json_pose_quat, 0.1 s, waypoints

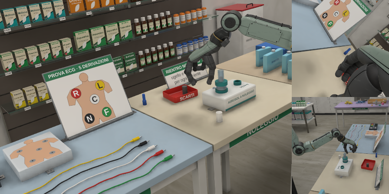R 540 304 986, 1 -1 -100, 83 55 0, 42, tips 19 26 149, 31 87 150, 8 87 150, -14 48 79. Base. Camera -395 1202 1452, 77 -51 -37, -59 -80 -12
{"arm": {"position": [0.540, 0.304, 0.986], "rotation": [0.006, 0.473, 0.881, -0.001], "gripper": 0.042, "thumb": [0.019, 0.026, 0.149], "index": [0.031, 0.087, 0.150], "middle": [0.008, 0.087, 0.150], "ring": [-0.014, 0.048, 0.079]}, "base": [0.000, 0.000, 0.000]}

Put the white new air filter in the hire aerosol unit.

{"arm": {"position": [0.512, 0.314, 0.985], "rotation": [0.002, 0.478, 0.879, -0.002], "gripper": 0.041, "index": [0.030, 0.086, 0.150]}}
